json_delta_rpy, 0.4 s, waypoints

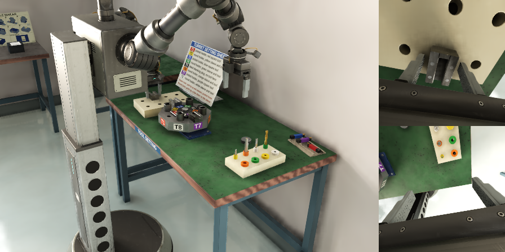R 384 -424 353, 0 0 -100, 0 -100 0, 110. L 412 334 68, 0 0 -100, -100 10 0, 65. Base. Camera -513 -1501 889, 48 75 -45, 84 -54 0

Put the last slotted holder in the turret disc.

{"right": {"position": {"x": -0.2, "y": -0.4, "z": -0.2}}, "left": {"position": {"x": -0.3, "y": -0.1, "z": -0.2}, "rotation": {"roll": -0.1, "pitch": -0.3, "yaw": 0.2}, "grip": 0.23}}
